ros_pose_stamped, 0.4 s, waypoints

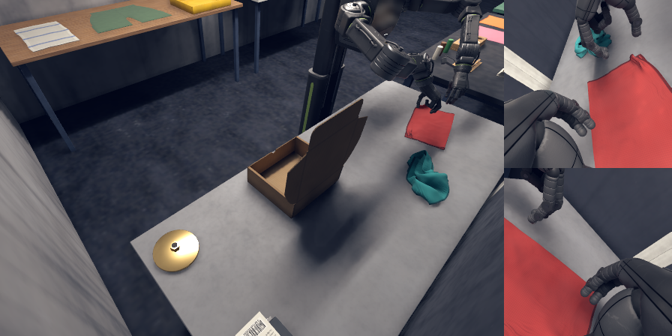R 447 -49 117, 0 1 -100, 99 16 0, 44, tips 13 11 104, 20 68 105, 5 68 105, -8 34 55, -18 33 50. L 483 109 116, -1 0 -100, -54 84 1, 45, tips 12 -10 104, 20 -68 105, 6 -68 105, -8 -34 55, -17 -33 50. Base. Camera 694 -1319 796, -51 48 -71, 68 74 1
right_pose: {position: {x: 0.4473, y: -0.0495, z: 0.1167}, orientation: {x: -0.647, y: -0.763, z: -0.002, w: 0.002}}
right_gripper: {position: 0.0445}
right_thumb: {thumb_x: 0.0125, thumb_y: 0.0110, thumb_z: 0.1041}
right_index: {index_x: 0.0202, index_y: 0.0680, index_z: 0.1054}
right_middle: {middle_x: 0.0049, middle_y: 0.0682, middle_z: 0.1052}
right_ring: {ring_x: -0.0083, ring_y: 0.0340, ring_z: 0.0553}
right_little: {little_x: -0.0181, little_y: 0.0326, little_z: 0.0498}
left_pose: {position: {x: 0.4830, y: 0.1091, z: 0.1158}, orientation: {x: 0.279, y: -0.960, z: -0.003, w: 0.002}}
left_gripper: {position: 0.0448}
left_thumb: {thumb_x: 0.0124, thumb_y: -0.0105, thumb_z: 0.1043}
left_index: {index_x: 0.0198, index_y: -0.0679, index_z: 0.1054}
left_middle: {middle_x: 0.0055, middle_y: -0.0680, middle_z: 0.1052}
left_ring: {ring_x: -0.0080, ring_y: -0.0341, ring_z: 0.0554}
left_little: {little_x: -0.0175, little_y: -0.0326, little_z: 0.0500}
base: {forward: 0.0000, left: 0.0000, turn_left: 0.000}

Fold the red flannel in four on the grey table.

right_pose: {position: {x: 0.4257, y: 0.0009, z: 0.0816}, orientation: {x: -0.825, y: -0.565, z: -0.001, w: -0.001}}
right_gripper: {position: 0.0447}
right_thumb: {thumb_x: 0.0126, thumb_y: 0.0108, thumb_z: 0.1041}
right_index: {index_x: 0.0202, index_y: 0.0681, index_z: 0.1054}
right_middle: {middle_x: 0.0049, middle_y: 0.0683, middle_z: 0.1051}
right_ring: {ring_x: -0.0084, ring_y: 0.0343, ring_z: 0.0555}
right_little: {little_x: -0.0174, little_y: 0.0325, little_z: 0.0494}
left_pose: {position: {x: 0.5336, y: 0.0687, z: 0.0819}, orientation: {x: 0.138, y: -0.990, z: -0.002, w: 0.000}}
left_gripper: {position: 0.0451}
left_thumb: {thumb_x: 0.0125, thumb_y: -0.0103, thumb_z: 0.1043}
left_index: {index_x: 0.0198, index_y: -0.0681, index_z: 0.1054}
left_little: {little_x: -0.0173, little_y: -0.0326, little_z: 0.0501}
base: {forward: 0.0000, left: -0.0002, turn_left: 0.000}
